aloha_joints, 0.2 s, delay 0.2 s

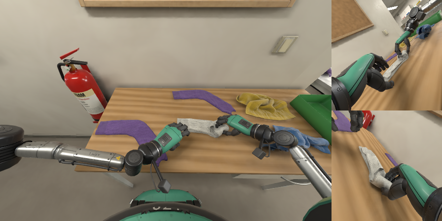R joints -22 40 16 120 78 -46 -44, 417 -276 841, 30 22 -93, 74 57 37, 23, tips 15 29 124, 21 67 125, 4 68 125, -12 65 121, -28 67 109. L joints 66 45 -108 132 -33 -45 93, 343 -69 884, 39 -46 -79, -53 59 -61, 44, tips 15 -17 125, 21 -76 125, 4 -76 125, -13 -76 121, -28 -79 109. Torso joints 265. Base. Head 0 43. Camera 126 0 1316, 66 0 -75, 0 -100 0
[1.151, 0.792, -1.885, 2.310, -0.578, -0.789, 1.616, 0.46, 0.015, -0.017, 0.125, 0.021, -0.076, 0.125, 0.004, -0.076, 0.125, -0.013, -0.076, 0.121, -0.028, -0.079, 0.109, -0.379, 0.695, 0.277, 2.090, 1.365, -0.801, -0.761, 0.24, 0.015, 0.029, 0.124, 0.021, 0.067, 0.125, 0.004, 0.068, 0.125, -0.012, 0.065, 0.121, -0.028, 0.067, 0.109, 0.265, 0.000, 0.000, 0.000, -0.001, 0.751]

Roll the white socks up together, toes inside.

[1.151, 0.792, -1.885, 2.311, -0.578, -0.789, 1.616, 0.46, 0.015, -0.017, 0.125, 0.020, -0.076, 0.125, 0.004, -0.076, 0.126, -0.013, -0.076, 0.121, -0.028, -0.078, 0.109, -0.392, 0.628, 0.288, 2.058, 1.477, -0.758, -0.926, 0.00, 0.017, 0.049, 0.118, 0.021, 0.057, 0.122, 0.004, 0.063, 0.123, -0.012, 0.062, 0.121, -0.028, 0.064, 0.109, 0.265, 0.000, 0.000, 0.000, -0.001, 0.751]
